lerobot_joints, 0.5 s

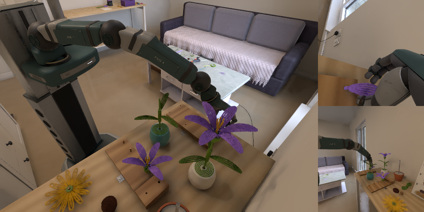R joints -10 78 41 21 -27, 839 140 907, 15 -25 -96, 86 52 0, 36, tips 15 22 124, 24 72 125, 7 72 125. Torso joints 729. Base. Camera 823 -403 1443, -35 66 -66, 88 47 -1
{"j1.pos": -10.3, "j2.pos": 77.7, "j3.pos": 41.0, "j4.pos": 21.0, "j5.pos": -26.6, "grip.pos": 37, "thumb_x.pos": 14.8, "thumb_y.pos": 21.6, "thumb_z.pos": 124.1, "index_x.pos": 23.9, "index_y.pos": 72.3, "index_z.pos": 125.2, "middle_x.pos": 6.7, "middle_y.pos": 72.4, "middle_z.pos": 125.2, "t1.pos": 729.1, "forward.pos": 0.0, "left.pos": 0.0, "turn_left.pos": 0.0}

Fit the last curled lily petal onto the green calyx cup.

{"j1.pos": -8.9, "j2.pos": 75.9, "j3.pos": 44.6, "j4.pos": 19.2, "j5.pos": -26.6, "grip.pos": 38, "thumb_x.pos": 14.9, "thumb_y.pos": 21.3, "thumb_z.pos": 124.1, "index_x.pos": 23.9, "index_y.pos": 72.4, "index_z.pos": 125.2, "middle_x.pos": 6.7, "middle_y.pos": 72.5, "middle_z.pos": 125.1, "t1.pos": 729.1, "forward.pos": 0.2, "left.pos": 0.0, "turn_left.pos": 0.0}
